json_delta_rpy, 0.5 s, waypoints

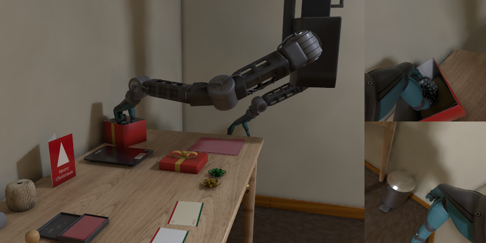R 354 -395 624, 0 0 -100, 100 0 0, 96, tips 15 -12 123, 21 106 124, 4 106 125, -13 107 122. L 746 266 823, 1 -1 -100, -96 28 -1, 29, tips 16 -20 124, 15 -84 126, 6 -45 63, -10 -43 56. Base. Camera 56 1632 1222, 29 -92 -24, -95 -30 -1

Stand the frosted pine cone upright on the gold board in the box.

{"right": {"position": {"x": -0.3, "y": -0.4, "z": 0.1}}, "left": {"position": {"x": -0.5, "y": 0.7, "z": -1.8}, "rotation": {"roll": 0.1, "pitch": -0.3, "yaw": 0.0}, "grip": 0.45, "thumb": {"thumb_x": -0.5, "thumb_y": 15.1, "thumb_z": 0.1}, "index": {"index_x": -0.2, "index_y": -9.7, "index_z": -0.5}, "middle": {"middle_x": 0.0, "middle_y": 0.0, "middle_z": 2.0}, "ring": {"ring_x": 0.0, "ring_y": 1.0, "ring_z": 2.0}}, "base": {"forward": 0.1, "left": 0.0, "turn_left": 0.0}}
